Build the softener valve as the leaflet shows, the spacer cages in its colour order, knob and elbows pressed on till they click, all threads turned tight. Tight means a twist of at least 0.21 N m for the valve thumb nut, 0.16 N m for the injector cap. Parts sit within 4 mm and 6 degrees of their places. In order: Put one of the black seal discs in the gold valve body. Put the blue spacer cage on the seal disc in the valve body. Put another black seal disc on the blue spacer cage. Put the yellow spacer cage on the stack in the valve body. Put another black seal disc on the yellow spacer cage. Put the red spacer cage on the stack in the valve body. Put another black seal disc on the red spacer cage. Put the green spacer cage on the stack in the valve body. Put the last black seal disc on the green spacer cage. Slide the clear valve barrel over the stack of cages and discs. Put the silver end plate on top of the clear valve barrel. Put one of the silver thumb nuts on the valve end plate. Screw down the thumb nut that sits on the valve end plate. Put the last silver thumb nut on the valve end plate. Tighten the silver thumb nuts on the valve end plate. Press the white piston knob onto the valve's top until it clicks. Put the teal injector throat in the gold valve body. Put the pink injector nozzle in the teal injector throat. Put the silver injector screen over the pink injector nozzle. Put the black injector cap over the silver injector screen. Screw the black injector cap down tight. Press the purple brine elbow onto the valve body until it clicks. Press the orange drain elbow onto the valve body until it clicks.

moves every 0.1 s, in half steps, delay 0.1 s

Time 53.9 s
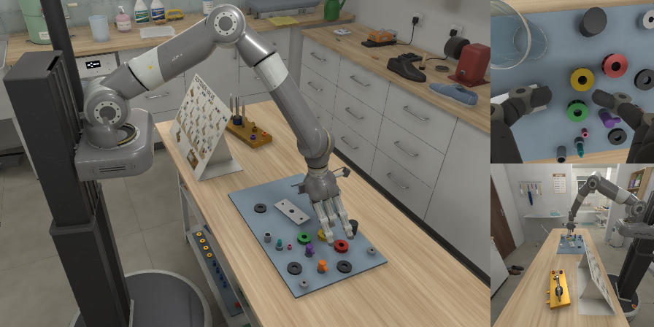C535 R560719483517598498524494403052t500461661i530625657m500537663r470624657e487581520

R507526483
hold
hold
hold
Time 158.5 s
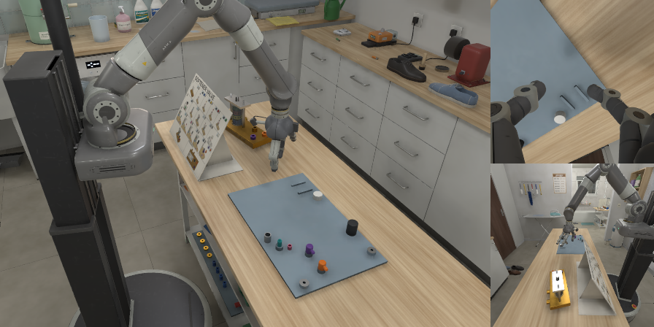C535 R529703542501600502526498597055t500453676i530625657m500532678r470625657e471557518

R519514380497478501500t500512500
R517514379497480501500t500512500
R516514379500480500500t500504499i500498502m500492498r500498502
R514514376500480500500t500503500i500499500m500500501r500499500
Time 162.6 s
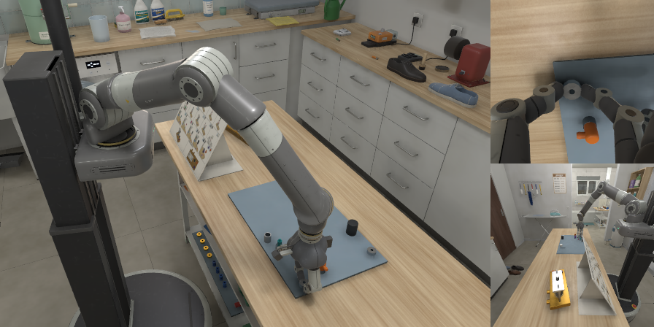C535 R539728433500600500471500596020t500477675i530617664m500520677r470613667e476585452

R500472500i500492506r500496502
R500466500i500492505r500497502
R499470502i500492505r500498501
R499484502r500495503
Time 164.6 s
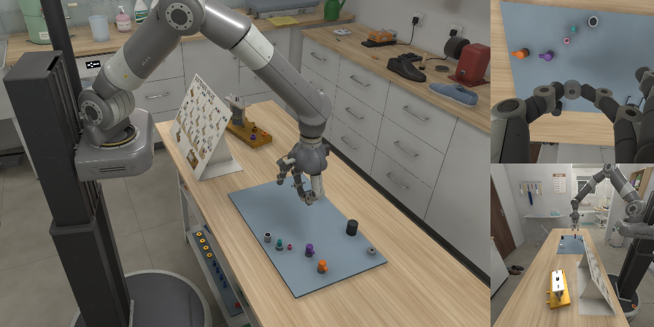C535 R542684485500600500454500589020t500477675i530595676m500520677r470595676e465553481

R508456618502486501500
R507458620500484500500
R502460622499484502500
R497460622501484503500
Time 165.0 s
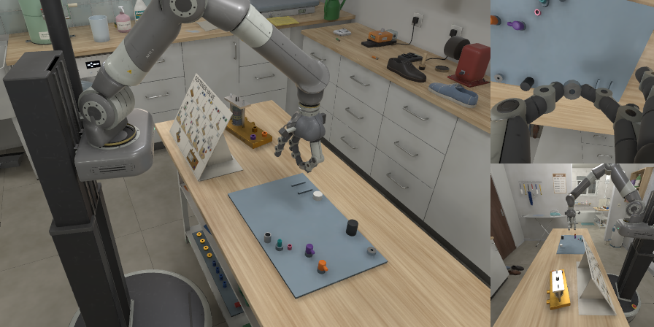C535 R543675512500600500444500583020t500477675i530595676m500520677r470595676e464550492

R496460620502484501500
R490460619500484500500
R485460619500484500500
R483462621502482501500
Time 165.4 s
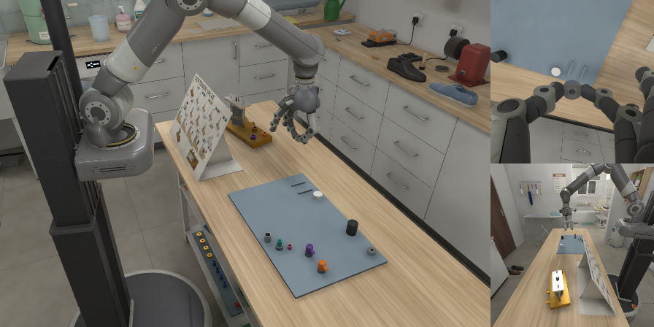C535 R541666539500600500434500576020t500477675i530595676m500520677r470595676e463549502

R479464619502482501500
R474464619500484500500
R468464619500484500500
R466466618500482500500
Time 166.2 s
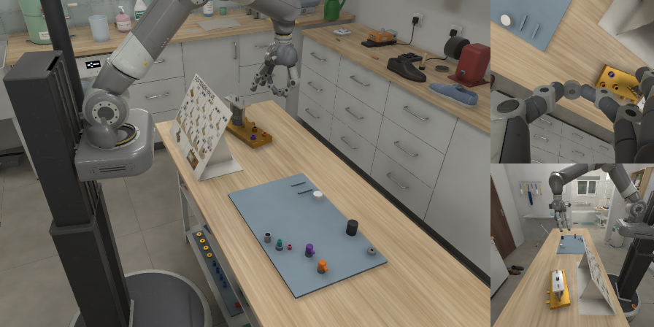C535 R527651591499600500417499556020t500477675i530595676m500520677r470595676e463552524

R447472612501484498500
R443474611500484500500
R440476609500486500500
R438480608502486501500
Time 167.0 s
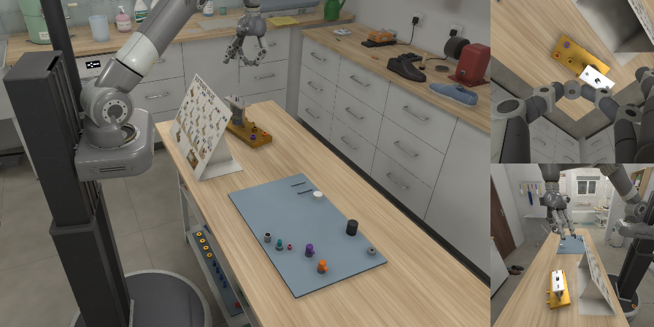C535 R499643643499600499406499535020t500477675i530595676m500520677r470595676e458565554

R441540601503488499500
R445558592500490500500
R454580580500490500500
R464598565503492499500
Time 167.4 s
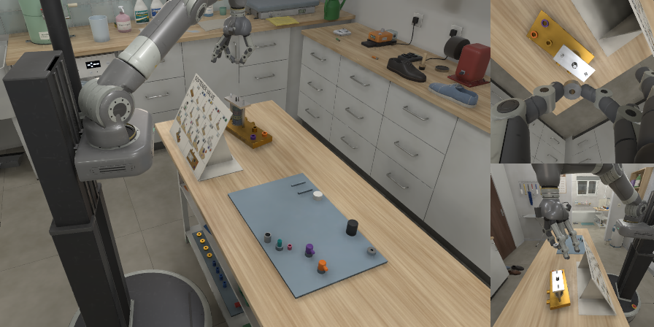C535 R488653662499600499404499528020t500477675i530595676m500520677r470595676e453580572

R476612547503494499500
R485614531503494499500
R492608518
R496588509
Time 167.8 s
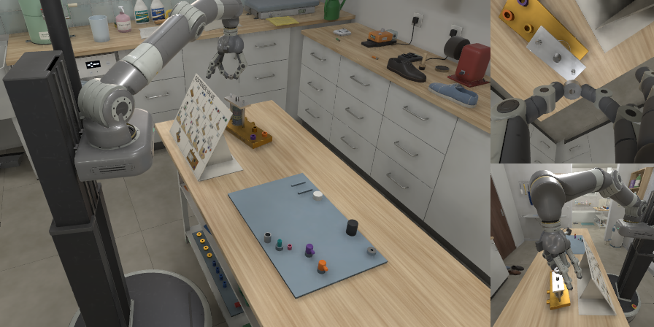C535 R482677671499600499403499523020t500477675i530595676m500520677r470595676e452595580

R500550500
R501514498502498501500
R503498499
hold
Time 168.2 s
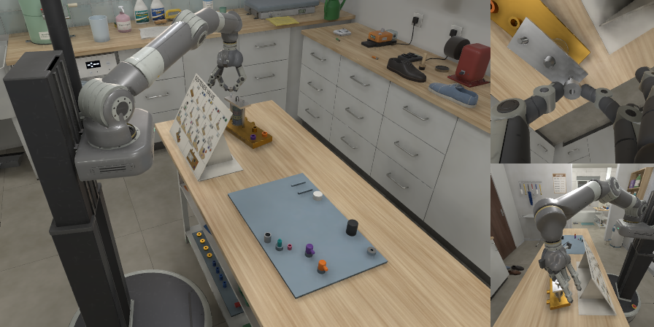C535 R482687672499600499403499522020t500477675i530595676m500520677r470595676e453597580

R501502498
R501512498
R501522498
R503530499
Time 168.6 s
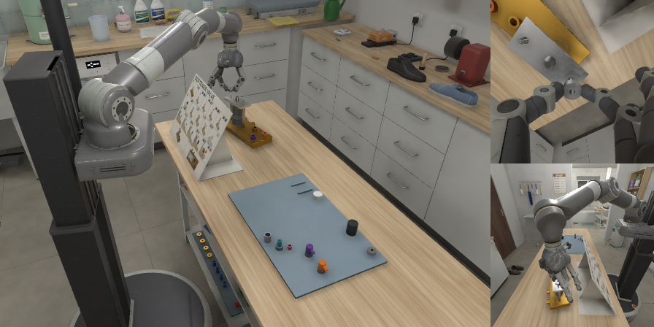C535 R482688672499600500403499522020t500477675i530594676m500520677r470595676e453598580

R500528500
R500516500
hold
hold
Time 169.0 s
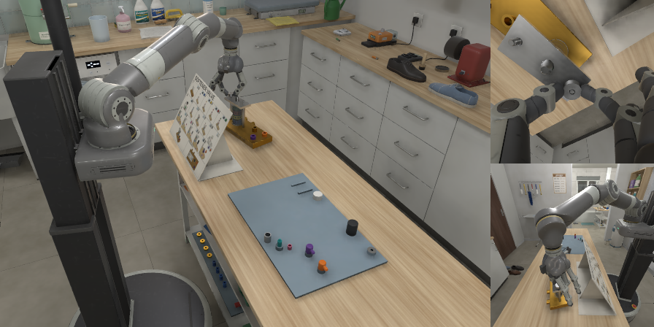C535 R482693672499600500403499522020t500477675i530595676m500520677r470595676e453601581

R499502497500544500500e488488504
R499502497500590500500t500511496m500482494r500499500e466478514
R499500497500602500500m500484494e458478517
R498500499500600500500t500510497m500485495
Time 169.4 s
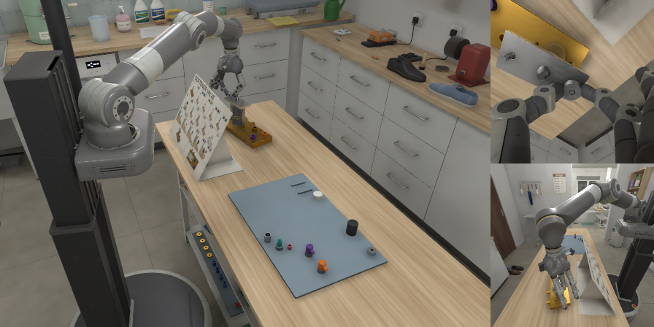C535 R482693672499600500421499561020t500477675i530594676m500520677r470594677e448597583

R498500499500600500500
R498500499500600500500t500509497m500486495
R498500499500600500500
R498500499500600500500
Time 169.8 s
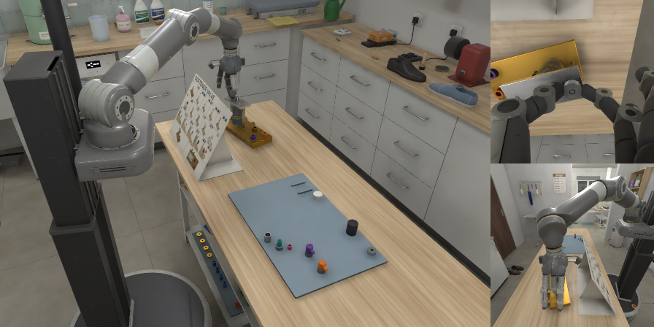C535 R482693672500600501495499600020t500477675i530594676m500521678r470594677e444596584

R500500500502598501500
R499500502502598501500m500486495
R499500502499598502500
R499500502499598502500
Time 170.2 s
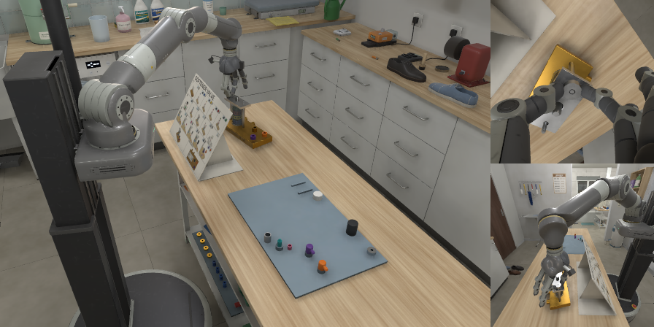C535 R482693672500600501558499581020t500477675i530594676m500521678r470594676e441596586

R499500502500600500500
R500500500500602500500
R499502502500604500500
R499502502500604500500
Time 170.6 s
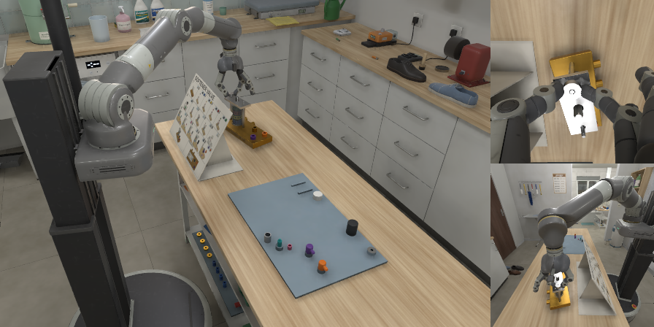C535 R482693672501600501599499517020t500477675i530594676m500521678r470594676e438596588

R500500500500580500500
R500500500500536500500
R500500500500508500500t500504499m500493498
Rt500501500m500499500
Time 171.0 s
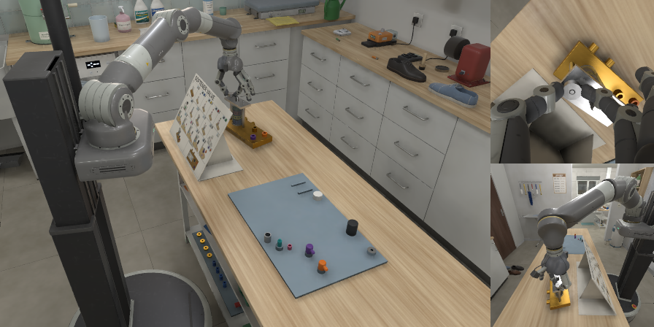C535 R482693672501600500595499470020t500477675i530594676m500521678r470594676e436597588

R500492500t500498500m500501500
R502482501t500497500m500502500
R503480499499476502500t500496500m500503500
R503490497499434502500t500495500i500509496m500506500r500509496
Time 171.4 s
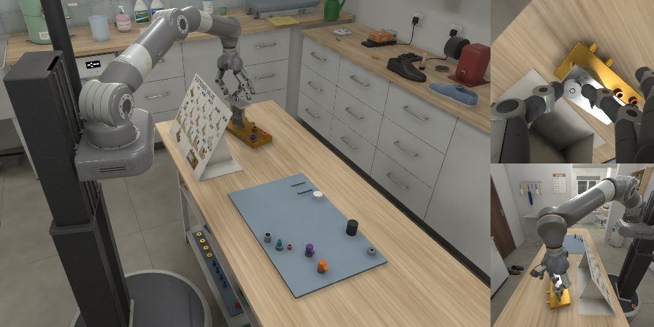C535 R482691672501600500596499473025t500475676i530594676m500523678r470594676e437596588

R503498499500404500500t500495500i500517491r500519490
R500500500500396500500i500519489r500520489
R500498500500398500500i500515490r500516489
R500498500500400500500i500513490r500511492
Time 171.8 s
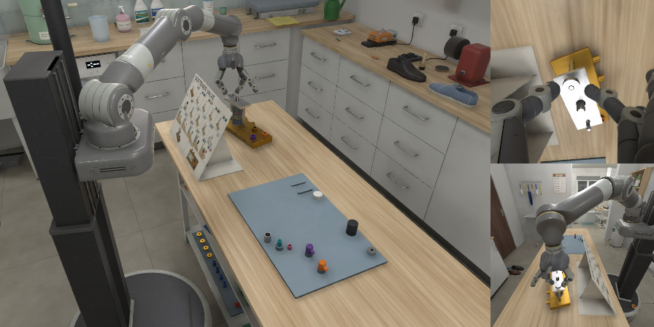C535 R482690672500600500591500542035t500470676i530611668m500528678r470613667e440595586

R500500500500400500500i500511491r500505496
R498500499500400500500
R497500501500402500500r500505496
R500498500500402500500r500505495
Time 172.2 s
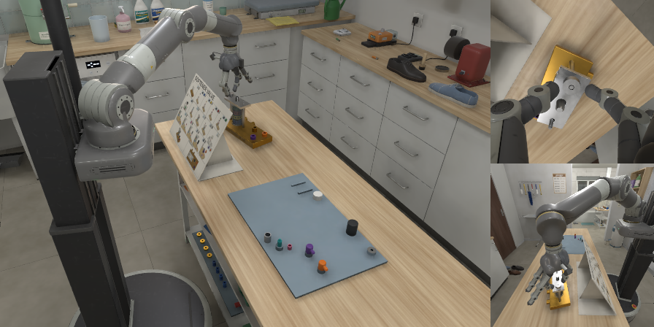C535 R482690672500600500535500594036t500469676i530623658m500529678r470620662e443595585

R500500500500402500500i500501499
R498500499500402500500r500504496
R498500499500402500500r500503497
R498498499500402500500r500503497
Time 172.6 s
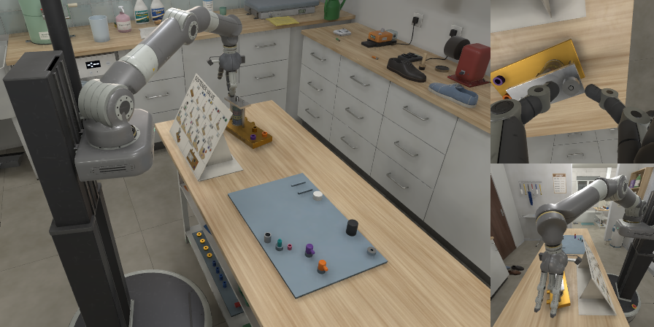C535 R482690672500600500461500592036t500469676i530624657m500529678r470620661e446596584

R499500497500402500500
R501500498501402498500r500503497
R501500498501406498500r500503497
R500508500500440500500r500503497
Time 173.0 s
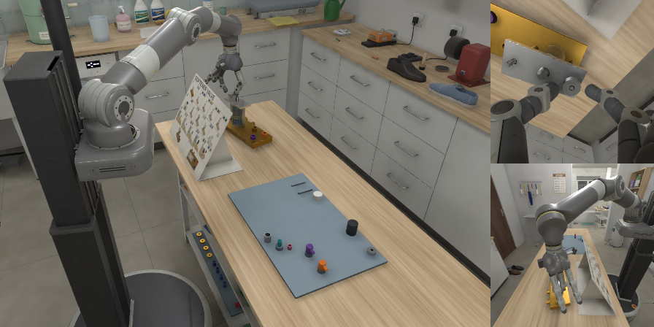C535 R482690672500600501408500539036t500469676i530625657m500529678r470618663e448595582

R500516500t500503500m500496500r500507493
R500514500t500505500m500495500
R498504499500504500500m500495500
Rt500505500m500495500
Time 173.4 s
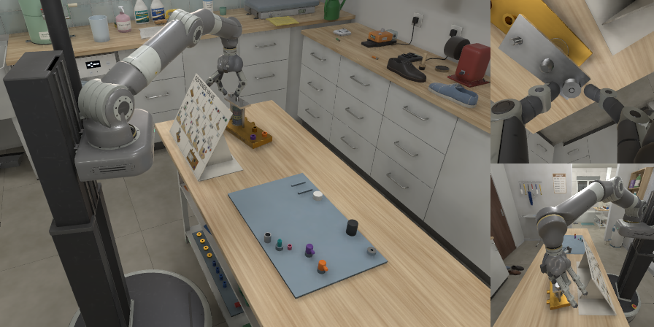C535 R482693672500600500403500523030t500472676i530625657m500525678r470618663e448597583

R500498500500502500500t500501500m500498500
Rt500503499i500498502m500494498r500505496
Rt500506498i500493506m500490496r500501499
R500498500500506500500t500509497m500487495r500496503
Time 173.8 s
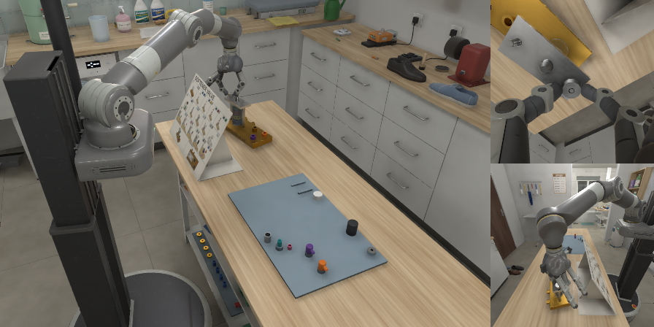C535 R482693672500600500403500524023t500474676i530624658m500521678r470620661e448597583

R500498500500538500500i500492506r500492506
R500498500500576500500t500509497i500492506m500488496r500493505
R500498500500596500500i500492506r500497502
R500498500500598500500i500492505r500499500
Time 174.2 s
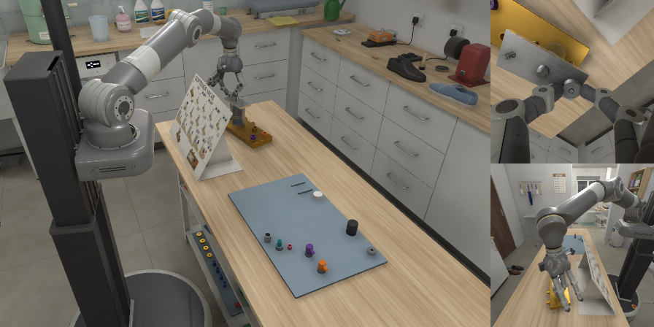C535 R482693672500600500420500560021t500476675i530614665m500520677r470608670e447597584

R500498500500598500500i500492505
R500498500500598500500i500492505
R500498500500600500500i500492505r500504497
R501498498500602500500i500492505
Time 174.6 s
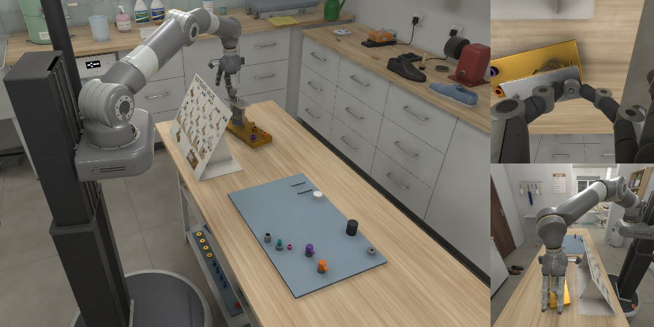C535 R482693672500600500484500599021t500475675i530605672m500520677r470603674e444597585

R501498498500602500500
R500498500500602500500
R500498500502602501500
R501498498502604501500i500500499
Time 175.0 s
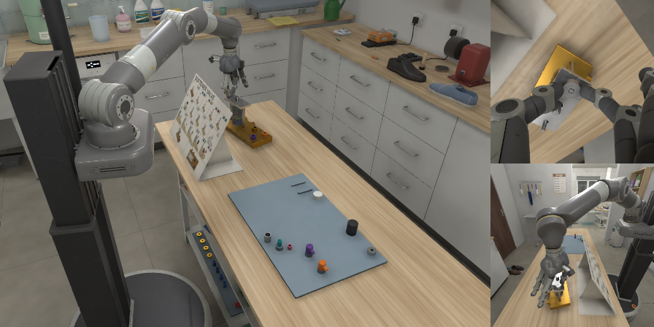C535 R482693672500600500559500581021t500476675i530598676m500520677r470602674e441597586

R501498498500604500500
R500500500500604500500
R498500499500602500500i500497501r500506496
R498498499500602500500
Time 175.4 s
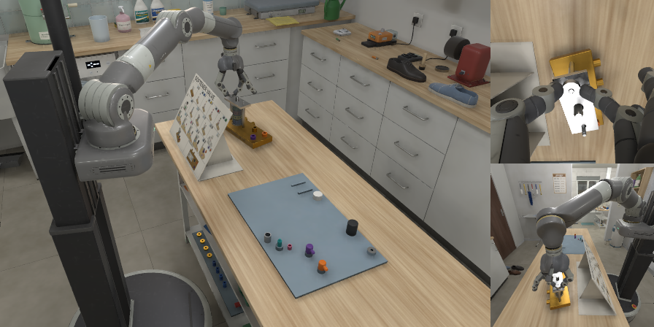C535 R483693672500600500599500514021t500476675i530598675m500520677r470602674e438597588

R500498500500574500500
R500498500500532500500
Rt500504499i500501500m500494498r500502499
R500496500t500499500m500501500r500500501
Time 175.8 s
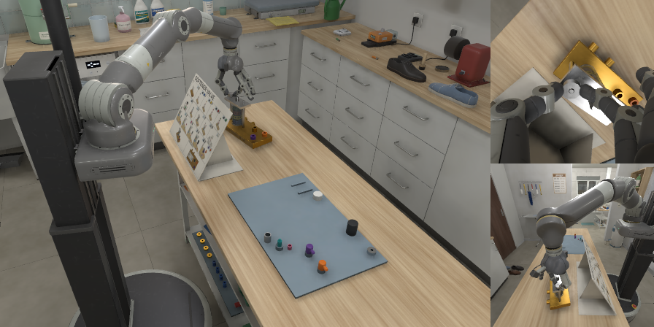C535 R482693672500600500595500470021t500476675i530595676m500520677r470603674e437597588

R500490500t500498500m500502500
R500484500t500497500m500502500
R501486498500472500500t500496500m500503500
R501496498500430500500t500496500i500509495m500506500r500508495
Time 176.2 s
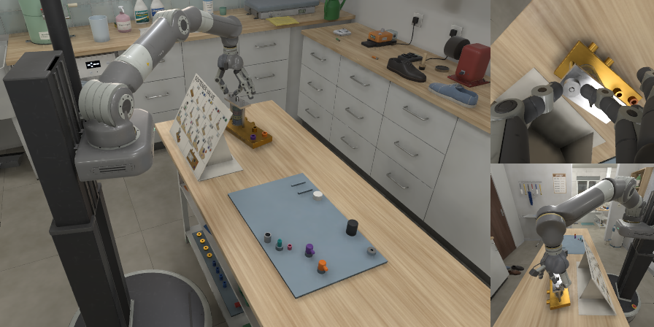C535 R482690672500600500598500479026t500473675i530596676m500523677r470602674e437596588

R500500500500404500500t500497500i500517490r500515490
R500500500500396500500t500497500i500518489m500504500r500517488
R500498500500396500500i500518488r500514489
R500498500500400500500i500513490
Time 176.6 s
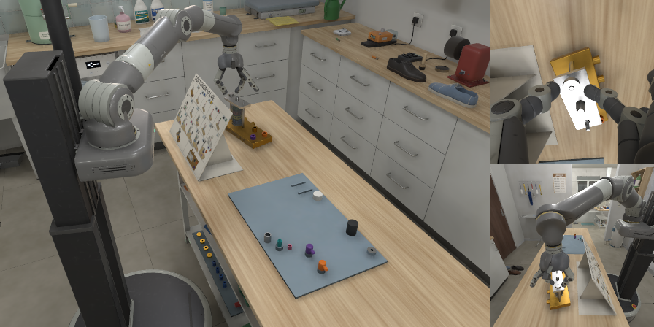C535 R482690672500600500590500544035t500470676i530613666m500528677r470617664e440595586

R500500500500402500500i500509493r500506495
R500500500500402500500
R498500499500402500500i500504496
R499500497500402500500i500502498
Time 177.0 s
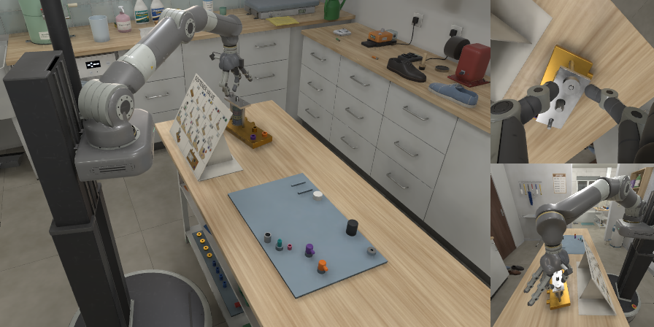C535 R482690672500600500533500594036t500469676i530623659m500528678r470624657e443596585

R501498498500402500500i500502498
R500498500500402500500
R500500500501402498500
R498500499501402498500
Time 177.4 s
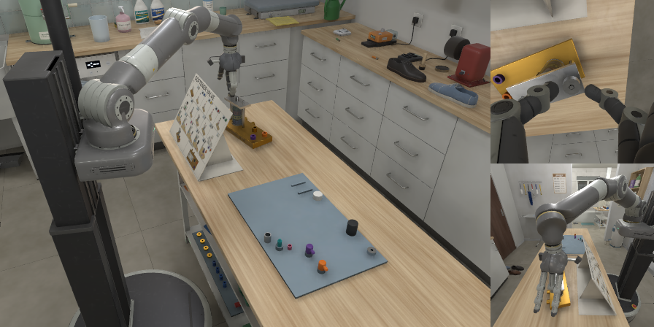C535 R482690672500600501451500587036t500469676i530623659m500528678r470624657e446595583

R498498499500402500500i500503497
R501500498498402499500
R501502498500408500500
R498510499500444500500
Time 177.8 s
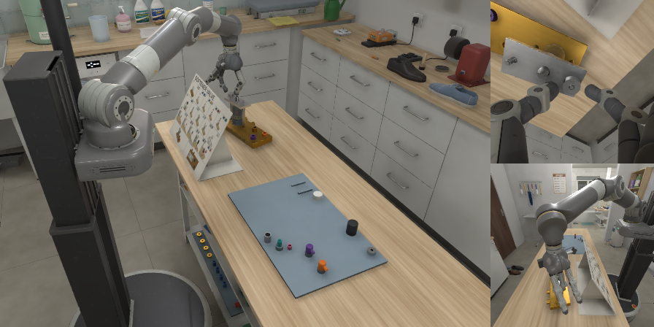C535 R482690672500600500408500538036t500469676i530622659m500528678r470624657e448596582

R500516500t500503500i500502498m500497500
R498512499t500504500m500496500
R500504500500506500500
Rt500504500i500503497m500496500
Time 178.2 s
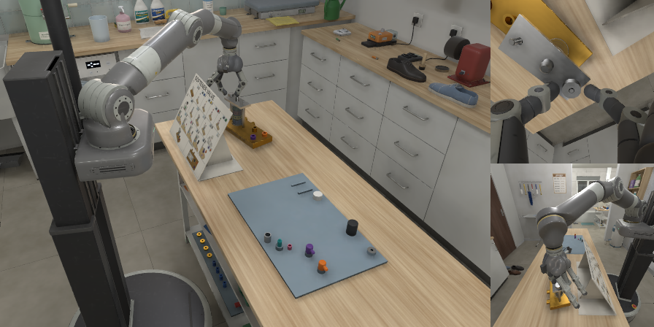C535 R482693672500600500403500523031t500471675i530621660m500526678r470624657e448597583

Rt500504500m500496500
Rt500504500
Rt500501500
R500498500500506500500t500504499i500502499m500494498r500498502
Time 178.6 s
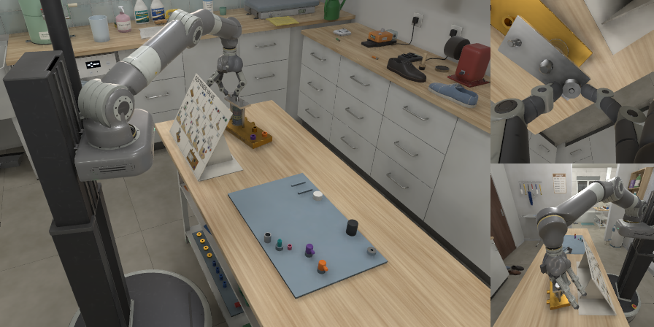C535 R482693672500600500403500525024t500475676i530621661m500522678r470624657e448597583

R500500500500542500500t500507498i500497502m500488496r500494505
R500500500500580500500t500508497i500493505m500487495r500491507
R500500500500596500500t500509497i500492506m500487496r500492507
R500500500500598500500i500492506r500492506
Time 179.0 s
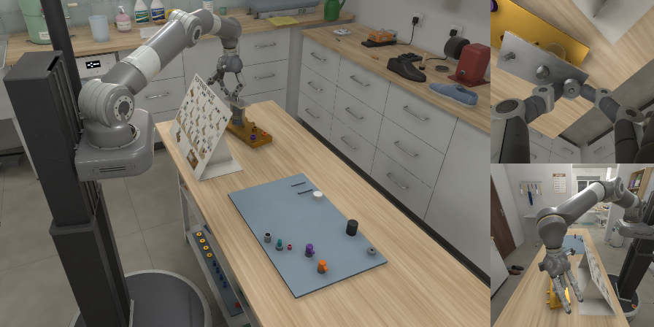C535 R482693672500600500421500562021t500476675i530617664m500520677r470617663e447597584

R500498500500598500500i500492505r500492506
R500498500500598500500i500492505r500492505
R500500500502598501500i500492505r500492505
R501500498502602501500t500509497i500492505r500494504
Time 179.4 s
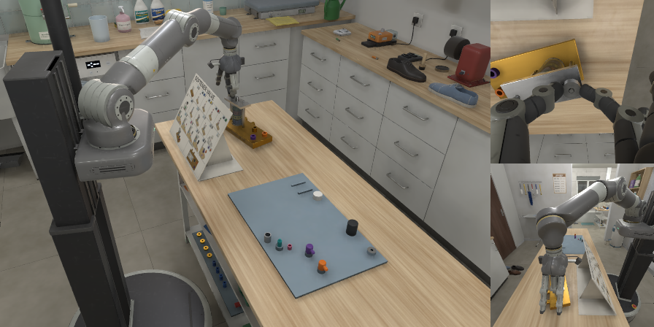C535 R482693672500600500486500599020t500476675i530607670m500520677r470608670e444597585

R501500498500602500500i500492505r500493504
R500500500500604500500
R500500500500604500500m500488496r500498501
R500500500500602500500i500499500r500498501
